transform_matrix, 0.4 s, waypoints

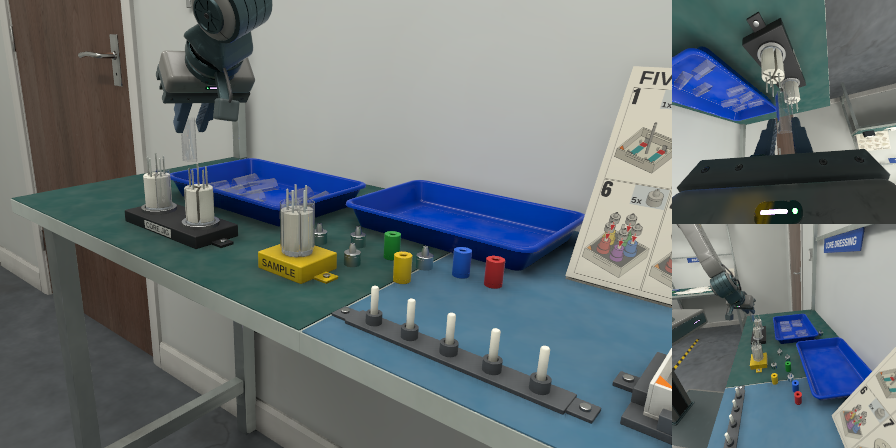R 500 119 178, 2 73 -69, -100 6 3, 21. Base. Camera 210 -678 304, 53 79 -31, 83 -55 2
matrix: -0.063 -0.998 0.020 0.500 -0.683 0.058 0.728 0.119 -0.728 0.032 -0.685 0.178; gripper: 0.021
base: 0.000 0.000 0.000

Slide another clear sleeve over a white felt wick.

matrix: -0.099 -0.993 0.059 0.500 -0.678 0.110 0.726 0.119 -0.728 0.032 -0.685 0.174; gripper: 0.020
